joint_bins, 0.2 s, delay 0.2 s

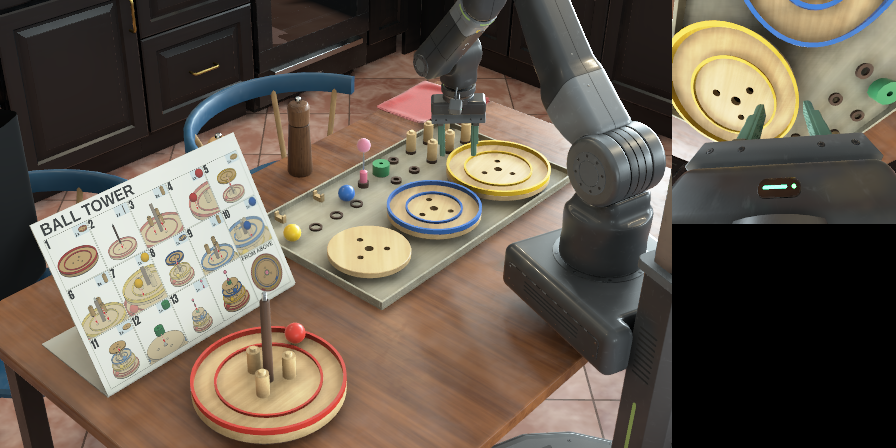R joints -6 52 89 -4 41 -140, 560 -23 72, -3 -5 -100, 51 86 -5, 54. Torso joints 478. Base. Camera -1067 1063 1152, 75 -37 -55, -44 -90 -1

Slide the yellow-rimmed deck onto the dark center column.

127 137 127 127 120 129 126 128 128 128 128
